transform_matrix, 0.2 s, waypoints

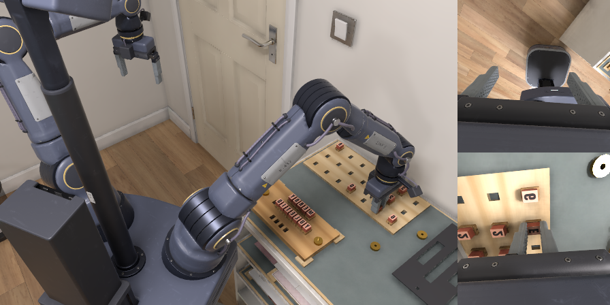R 423 -543 39, 0 0 -100, -87 50 0, 19. L 405 185 332, 0 0 -100, 0 -100 0, 110. Base. Camera -423 -508 984, 65 33 -68, 41 -91 -5
right matrix: -0.500 -0.866 0.001 0.423 -0.866 0.500 -0.002 -0.543 0.001 -0.001 -1.000 0.039; gripper: 0.019
left matrix: 1.000 0.000 -0.002 0.405 0.000 -1.000 0.001 0.185 -0.002 -0.001 -1.000 0.332; gripper: 0.110
base: 0.000 0.000 0.000

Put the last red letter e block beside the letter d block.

right matrix: -0.500 -0.866 0.001 0.423 -0.866 0.500 -0.002 -0.541 0.001 -0.001 -1.000 0.055; gripper: 0.000
left matrix: 1.000 0.000 -0.001 0.405 0.000 -1.000 0.001 0.185 -0.001 -0.001 -1.000 0.332
